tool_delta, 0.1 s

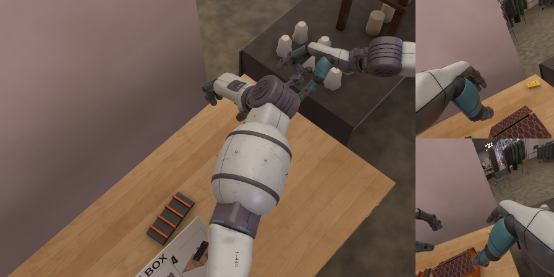R 154 995 764, -75 58 -32, -39 1 92, 68, tips 21 -2 153, 21 118 155, 9 54 93. L -24 967 664, -15 98 13, 73 20 -66, 60, tips 21 -18 153, 30 -98 155, 6 -99 155. Base. Camera 1192, -7 86 50, 100 8 0

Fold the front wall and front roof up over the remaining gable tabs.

R499501501500500500499t500500500i500500500m500500500 L500499500500500500514t500507500i500493500m500493500 B500500500
